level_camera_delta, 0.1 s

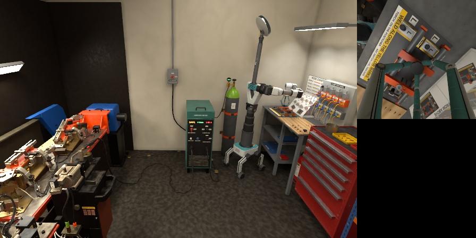R 1546 889 2834, -1 100 0, 100 1 10, 32, tips 0 -20 198, 21 11 199, -20 13 199. Base. Camera 1830, 0 36 93, 100 0 0

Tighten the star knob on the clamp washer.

R500499499499576500485t500527490i461481482m534477484 B500500500
